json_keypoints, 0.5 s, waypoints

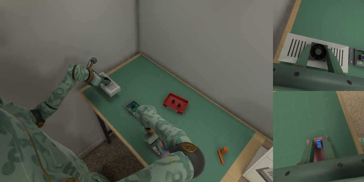R 414 -252 36, -13 -61 -78, -98 20 1, 20. L 530 225 105, 65 -12 -75, -16 -99 1, 39. Base. Camera 126 -344 832, 48 40 -78, 61 -79 -3
{"right": {"points": [429.3, -179.6, 129.9, 433.6, -256.4, 35.7, 394.0, -248.3, 35.9]}, "left": {"points": [452.2, 238.9, 195.4, 525.1, 195.8, 105.4, 534.7, 254.0, 104.7]}, "base": [0.0, 0.0, 0.000]}

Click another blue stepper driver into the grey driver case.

{"right": {"points": [429.9, -179.6, 142.2, 424.5, -254.4, 48.0, 404.9, -250.5, 48.2]}, "left": {"points": [451.9, 239.1, 195.5, 525.7, 200.8, 105.5, 533.8, 249.1, 105.0]}, "base": [0.1, 0.1, 0.000]}
